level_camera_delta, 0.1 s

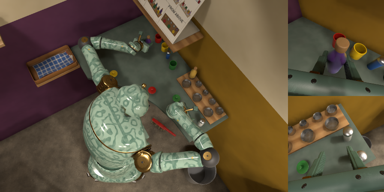R 321 1333 477, 57 80 18, 30 1 -95, 53. L 75 1358 1014, 51 55 66, 78 2 -62, 40. Base. Camera 1451, 3 91 41, 100 -3 0

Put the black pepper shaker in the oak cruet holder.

R491509466498511503500 L500499500500500500494 B500500500
